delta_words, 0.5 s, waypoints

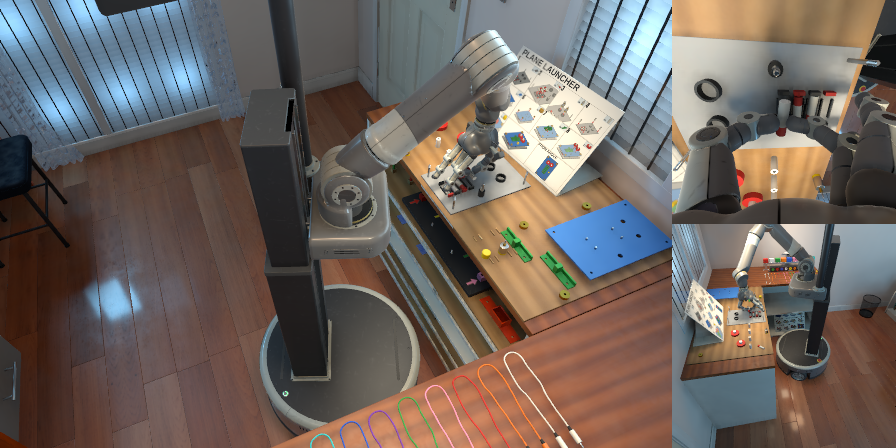R 363 1090 1133, -8 100 -5, -93 -9 -37, 7, tips 0 -18 158, 30 100 174, 0 12 160, -30 105 172. Base. Camera 1955, -4 76 65, 100 5 0

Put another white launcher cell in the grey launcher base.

R left 6 down 21 away 4 tipaway 0 close 7t500503499i500500500m500495498r500501499
